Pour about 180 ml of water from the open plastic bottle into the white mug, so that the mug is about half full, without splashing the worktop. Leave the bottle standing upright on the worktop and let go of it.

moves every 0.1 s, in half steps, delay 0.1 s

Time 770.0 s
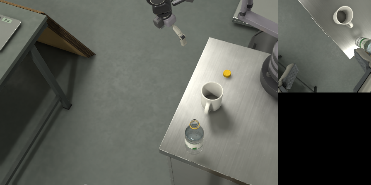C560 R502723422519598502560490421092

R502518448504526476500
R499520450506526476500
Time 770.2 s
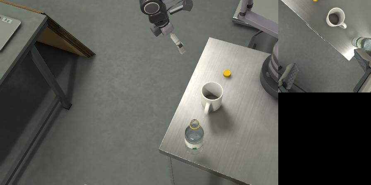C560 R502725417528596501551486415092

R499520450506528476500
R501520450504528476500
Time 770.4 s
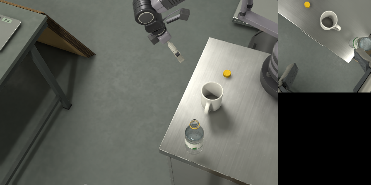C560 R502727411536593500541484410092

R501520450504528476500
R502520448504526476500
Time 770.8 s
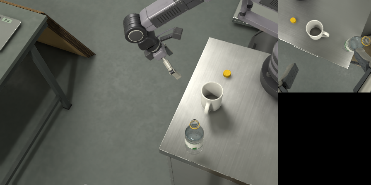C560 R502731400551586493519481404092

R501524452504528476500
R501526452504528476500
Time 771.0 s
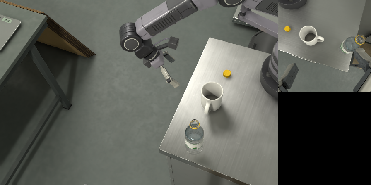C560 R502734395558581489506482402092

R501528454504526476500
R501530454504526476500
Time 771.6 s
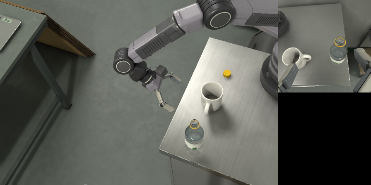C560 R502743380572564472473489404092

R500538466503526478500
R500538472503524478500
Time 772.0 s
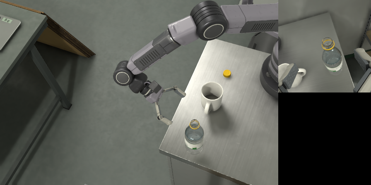C560 R502751374575552460454497411092

R500514494502508494500
hold
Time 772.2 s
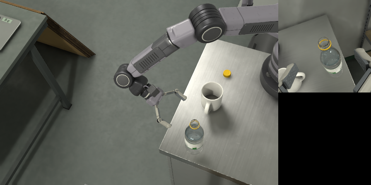C560 R502754372575550457450500413092

hold
R500502500
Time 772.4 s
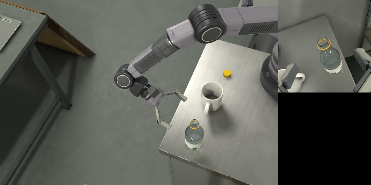C560 R502754372575550457450500414092

R500514498498500498500
R502530498494500494500
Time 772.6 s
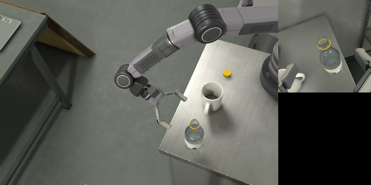C560 R502754372575550457450500414092

R506550498493500489500
R508568499493500485500
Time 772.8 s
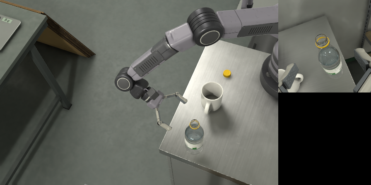C560 R502758372576547455450500414092

R512576495491500485500
R517576493491500485500
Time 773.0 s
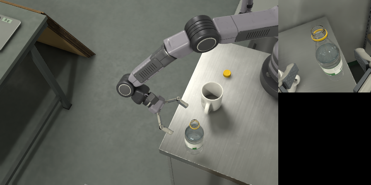C560 R503766372579541454450500413092

R521578489491500485500
R525574486493500487500
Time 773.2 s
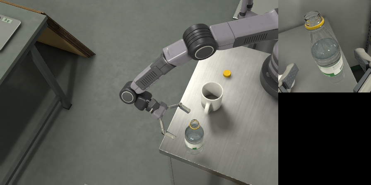C560 R505775371581535453450500413092

R529566484495500490500
R531554482497500492500
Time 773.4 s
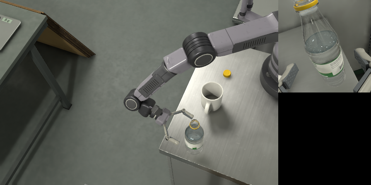C560 R508782369583530452450500413092

R531542482496500496500
R527530486498500498500
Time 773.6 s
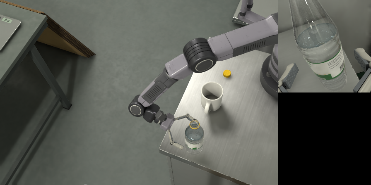C560 R511788367583527452450500413092

R521518489
R515512491
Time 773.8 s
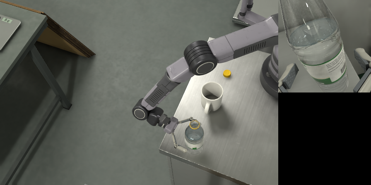C560 R514791366584526452450500413092

R508506495
hold
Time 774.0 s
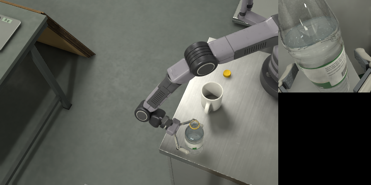C560 R515792365584526452450500413092

hold
hold
R498498502500500500461
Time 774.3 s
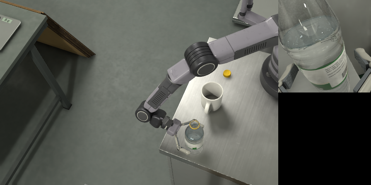C560 R516792365584526452450500413092

hold
R500500500
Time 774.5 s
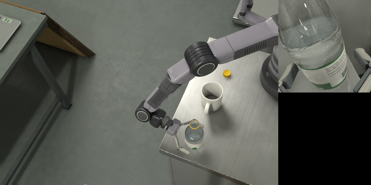C560 R515792365584526452450500413090

hold
hold
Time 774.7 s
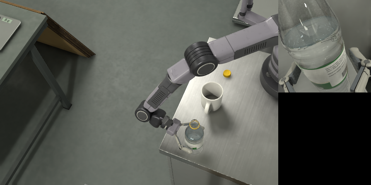C560 R516792365584526452450500413075

hold
hold
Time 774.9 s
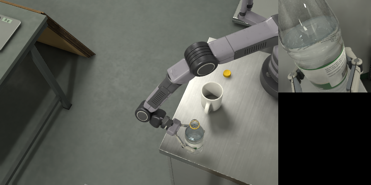C560 R516792365584526452450500413061

hold
R500496500
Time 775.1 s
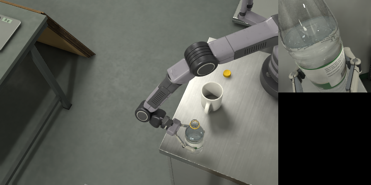C560 R515792365584526452450500413059

R500490500
R500476502
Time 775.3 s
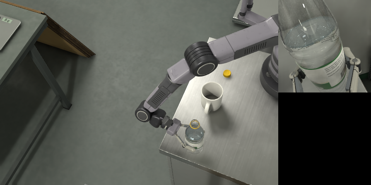C560 R516791365584526452450500413058

R497462508
R493454522500502500500
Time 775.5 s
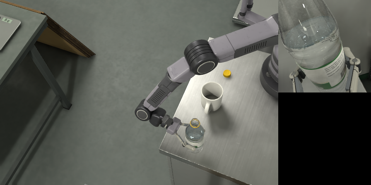C560 R516789365584526452450500413058

R489454537
R484464553500502500500
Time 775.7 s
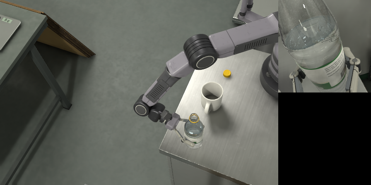C560 R515784368583526451449500414058

R482480563500502500500
R484494563500502500500
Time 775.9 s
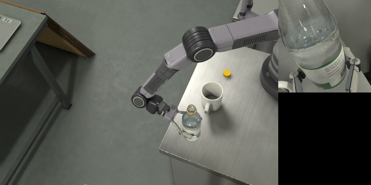C560 R513781374583526450448500414058

R486504553500502500500
R489508539500502500500
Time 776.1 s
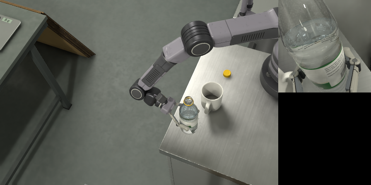C560 R511780381582526450448500415058

R492506526
R497502516
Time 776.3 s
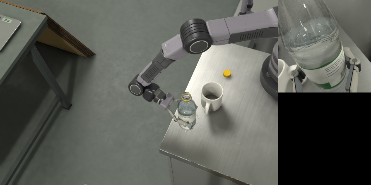C560 R510781385582526449447500415058

hold
hold
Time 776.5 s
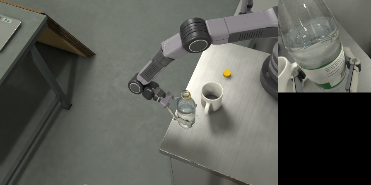C560 R510782386582526449447500415058

hold
R500500500496500504500
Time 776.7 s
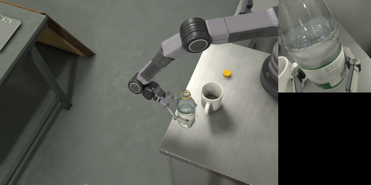C560 R510782386582526449447500415058

R500500500491500507500
R500502500487500513500
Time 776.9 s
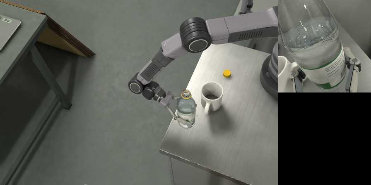C560 R510782386581527448447497415058

R498502500483500519500
R500504500478500523500
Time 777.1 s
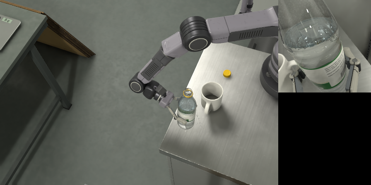C560 R510782386580528447448490415058

R500504500476500524500
R500504502476500526500
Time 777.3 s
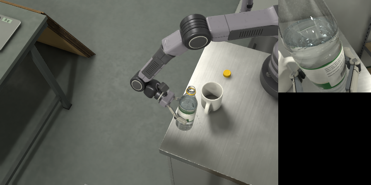C560 R510783386577530445449478417058

R500502502478502527500
R500502500478502525500
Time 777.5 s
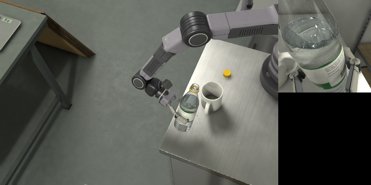C560 R510783386574533442452466419058

R500502500476500524500
R500504500476498524500
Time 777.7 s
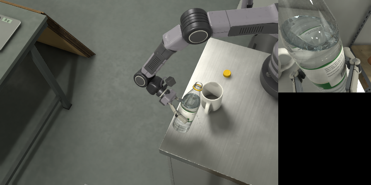C560 R510784386571535438455455423058

R500504500478500525500
R500502500476500524500
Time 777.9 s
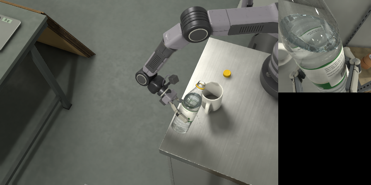C560 R510784386568536436460444427058

R500502502476500524500
R500504502476500524500
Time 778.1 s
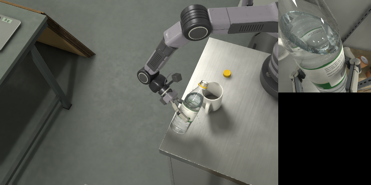C560 R510785386564536432466434433058

R500504500476500524500
R500504500478500525500
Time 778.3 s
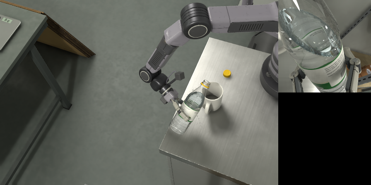C560 R510785386561535429472426439058

R500502500478500527500
R500502500476500524500
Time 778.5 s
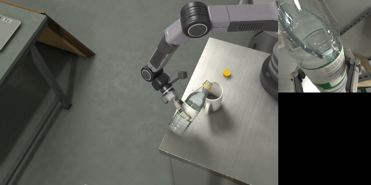C560 R510786386558535426479419445058

R500502502476500524500
R498502500478500523500
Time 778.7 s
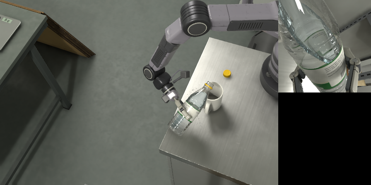C560 R510786386554533423487413453058

R496500498481500521500
R496496496485500517500
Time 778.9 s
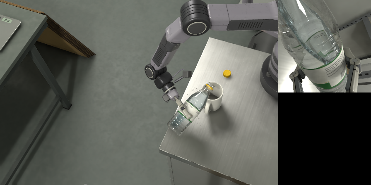C560 R510787386552532421495409460058

R498494498487500513500
R498492498489500511500
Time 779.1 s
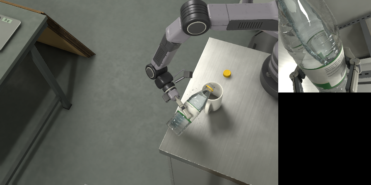C560 R510786385550531419501406465058

R498494500491500509500
R498494500
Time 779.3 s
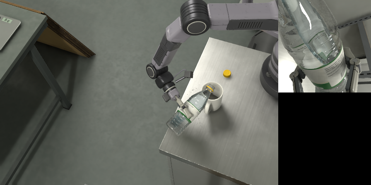C560 R510786385549529418504405469058

R500494500498500502500
R500494500498500502500
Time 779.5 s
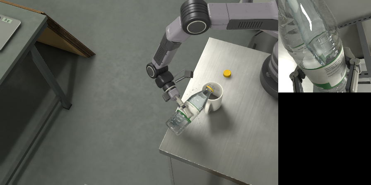C560 R510785385548529417506405470058

R500496500498500504500
hold
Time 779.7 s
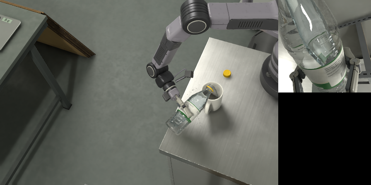C560 R510785385548529417507405471058

R500496500498500502500
hold
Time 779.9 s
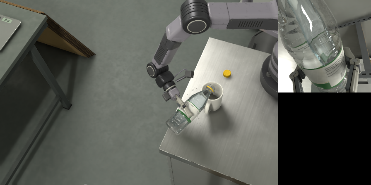C560 R510785385548529417508405471058

R498496500498500502500
hold
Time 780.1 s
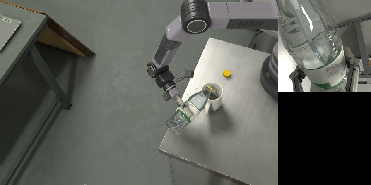C560 R510784385547528417508404472058

R500496500498500502500
hold
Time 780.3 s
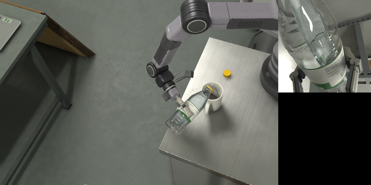C560 R509784385547528416509404473058

R500496500498500502500
hold
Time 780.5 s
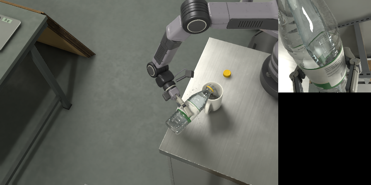C560 R510784385547528416509404473058

hold
hold
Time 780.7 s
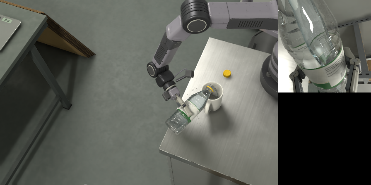C560 R509784385547528416510404474058

hold
hold
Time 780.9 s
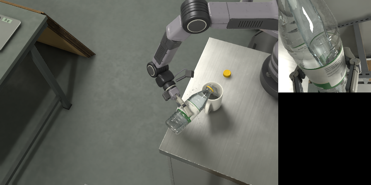C560 R509784385547528416510404474058

R500498500498500502500
R500496500
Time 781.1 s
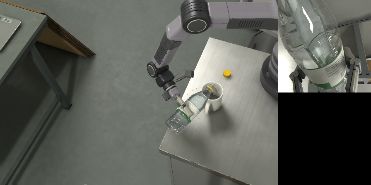C560 R509784385547527416510404474058

hold
R500496502500500502500
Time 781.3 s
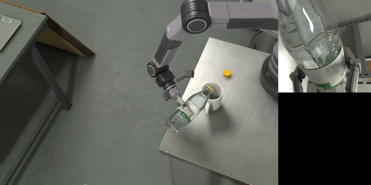C560 R510783385547527416511404475058

hold
R498496500498500502500
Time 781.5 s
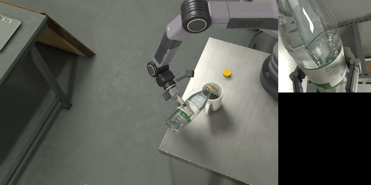C560 R510783385547527416512404475058

hold
R500498500498500502500
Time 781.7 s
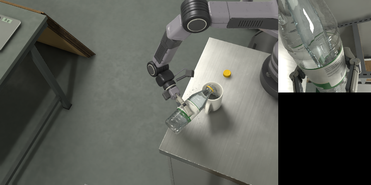C560 R509783385546527416512404476058

R500498500
R500496500
